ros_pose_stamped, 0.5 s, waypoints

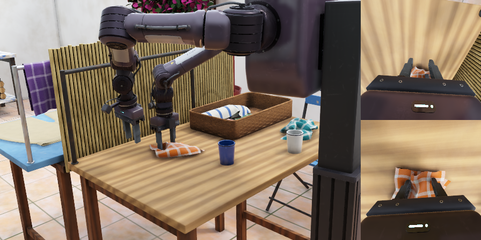R 591 -49 15, 0 0 -100, -14 -99 0, 56. L 564 150 113, 7 -15 -99, 99 -13 9, 42. Camera -448 1068 583, 62 -72 -29, -77 -64 -5
right_pose: {position: {x: 0.5914, y: -0.0486, z: 0.0152}, orientation: {x: 0.998, y: -0.069, z: -0.002, w: 0.000}}
right_gripper: {position: 0.0561}
left_pose: {position: {x: 0.5639, y: 0.1498, z: 0.1125}, orientation: {x: 0.753, y: 0.653, z: -0.022, w: 0.081}}
left_gripper: {position: 0.0417}

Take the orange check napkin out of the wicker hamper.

right_pose: {position: {x: 0.5910, y: -0.0482, z: 0.0156}, orientation: {x: 0.998, y: -0.066, z: 0.002, w: 0.000}}
right_gripper: {position: 0.0701}
left_pose: {position: {x: 0.5642, y: 0.1489, z: 0.1125}, orientation: {x: 0.752, y: 0.654, z: -0.021, w: 0.076}}
